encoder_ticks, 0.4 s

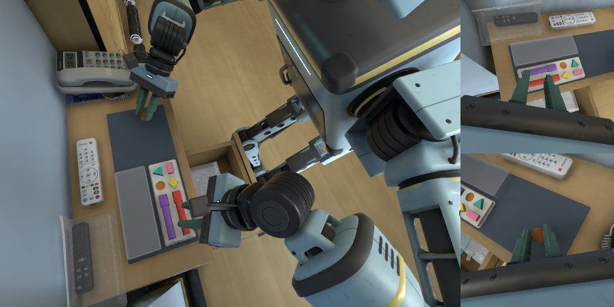R joints 81 39 -61 124 -137 73 33, 510 -77 178, 49 42 -76, 65 -76 0, 21. L joints 114 76 -82 141 -120 62 47, 467 245 267, 59 -27 -76, -42 -91 0, 25. Torso joints 325. Base. Camera 478 340 721, -26 -39 -88, -94 32 14
2973,2492,1355,3460,484,2875,2421,21,3341,2907,1120,3652,681,2754,2588,25,325,0,0,2048

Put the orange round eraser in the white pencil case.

3013,2315,1302,3384,398,2959,2509,18,3341,2908,1120,3653,682,2754,2588,25,325,0,0,2048
